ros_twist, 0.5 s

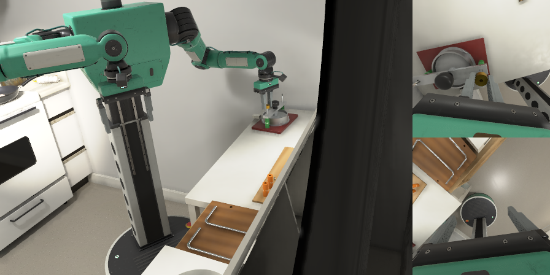R 485 -125 370, 0 0 -100, 0 -100 0, 110. L 151 589 131, 0 0 -100, 10 -100 0, 25. Base. Camera 1375 -325 724, -81 39 -43, 48 87 -11

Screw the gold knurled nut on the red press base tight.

right_twist: {linear: {x: 0.000, y: 0.000, z: 0.000}, angular: {x: 0.00, y: 0.00, z: 0.00}}
right_gripper: {position: 0.110}
left_twist: {linear: {x: 0.000, y: -0.001, z: 0.000}, angular: {x: -0.01, y: 0.00, z: -2.15}}
left_gripper: {position: 0.000}
cmd_vel: {linear: {x: 0.000, y: 0.000}, angular: {z: 0.000}}
